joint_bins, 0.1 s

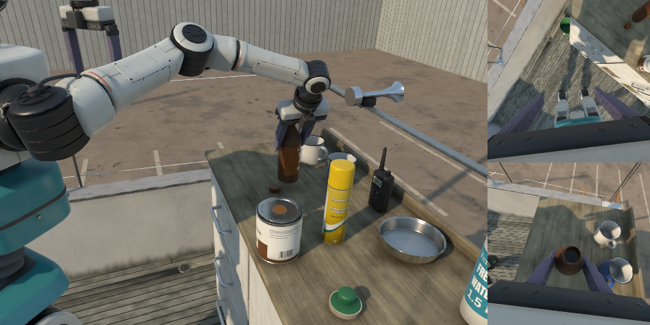R joints 103 5 123 53 88 77 78, 648 -400 159, 35 35 -87, 71 -70 1, 64. L joints 120 16 -84 93 -60 101 -98, 371 19 365, 0 0 -100, 0 -100 0, 128. Torso joints 379. Camera -263 -740 609, 78 42 -47, 47 -88 0

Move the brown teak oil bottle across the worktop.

130 121 130 133 128 129 126 117 128 128 128 128 128 128 128 255 128
